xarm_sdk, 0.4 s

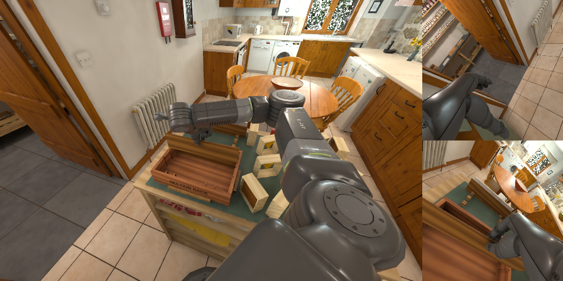R 454 -318 190, -2 -7 -100, 48 -88 5, 0, tips 15 39 125, 24 53 127, 6 55 125, -9 40 61, -20 39 56. L 459 430 530, 0 -1 -100, -100 0 0, 96, tips 15 12 123, 21 -106 124, 4 -106 125, -13 -107 122, -28 -104 102. Base. Head -40 41. Camera 58 -53 617, 57 -48 -66, -64 -77 0
right.set_servo_cartesian([453.8, -318.1, 189.5, 177.0, 2.8, 28.5])
right.set_gripper_position(0)
right.move_thumb(14.7, 39.4, 124.9)
right.move_index(23.9, 53.5, 126.6)
right.move_middle(6.0, 54.7, 124.8)
right.move_ring(-9.4, 40.2, 60.8)
right.move_little(-20.3, 38.8, 55.9)
left.set_servo_cartesian([458.9, 429.5, 530.3, 179.8, -0.3, -90.0])
left.set_gripper_position(850)
left.move_thumb(15.0, 12.0, 123.1)
left.move_index(21.1, -105.7, 124.2)
left.move_middle(4.0, -106.2, 125.3)
left.move_ring(-12.6, -106.9, 121.5)
left.move_little(-28.1, -104.4, 102.2)
base.move(0.0, 0.0, 0.0)
head.move(-39.7, 41.4)

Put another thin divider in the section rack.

right.set_servo_cartesian([453.2, -316.0, 184.5, 177.3, 2.9, 28.5])
right.move_thumb(15.6, 46.3, 122.9)
right.move_index(23.6, 50.7, 126.0)
right.move_middle(5.9, 52.6, 123.9)
right.move_ring(-9.5, 40.4, 61.2)
right.move_little(-20.5, 39.3, 56.4)
left.set_servo_cartesian([458.9, 429.0, 530.6, 179.8, -0.3, -90.0])
